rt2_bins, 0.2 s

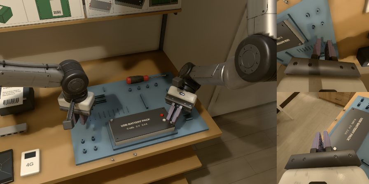R -84 -70 97, -60 65 -47, 73 68 0, 8. L -2 218 107, 1 0 -100, 50 87 0, 16. Base. Camera -503 213 688, 67 -25 -69, -31 -95 4

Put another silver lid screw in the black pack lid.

0 134 120 126 145 144 96 255 127 138 133 128 127 58 212 128 128 128
